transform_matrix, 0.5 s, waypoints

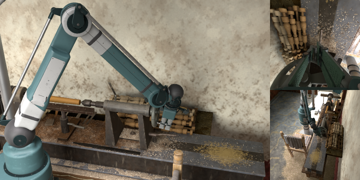R 787 155 130, -1 42 -91, -42 -82 -38, 14. Camera 246 -1465 1274, 19 86 -48, 97 -23 -1
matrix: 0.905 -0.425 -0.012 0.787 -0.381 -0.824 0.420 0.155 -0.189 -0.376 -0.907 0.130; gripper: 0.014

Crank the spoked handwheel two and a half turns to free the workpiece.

matrix: 0.903 -0.430 -0.013 0.820 -0.385 -0.821 0.421 0.219 -0.192 -0.375 -0.907 0.198; gripper: 0.000
